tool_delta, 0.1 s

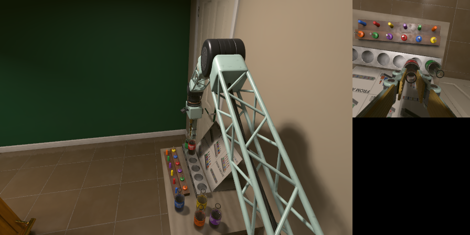R 116 726 949, 1 100 -3, -16 3 99, 26. Base. Camera 967, 0 52 85, 100 0 0

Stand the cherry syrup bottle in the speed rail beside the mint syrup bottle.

R502513500496500500474 B500500500
